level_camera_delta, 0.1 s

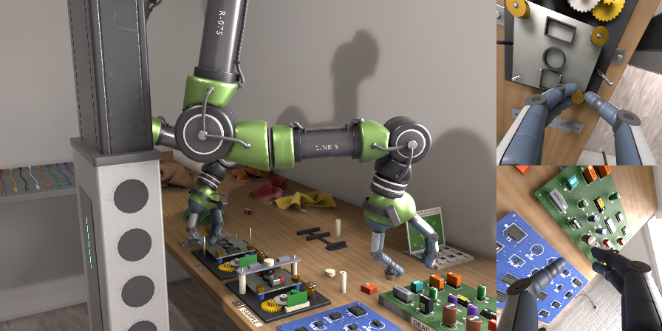R 296 382 844, 41 91 -1, 91 -41 -9, 37, tips 0 -28 145, 12 27 146, -12 26 146. L -124 487 1251, 0 100 0, -77 0 -64, 12, tips 0 16 146, 12 -11 148, -12 -15 147. Base. Camera 1330, 0 22 98, 100 2 0

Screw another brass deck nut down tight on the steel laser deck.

R500500500500500500499t500500500i500500500m500501500 L499500501500572500488t500491497i500507497m500507498
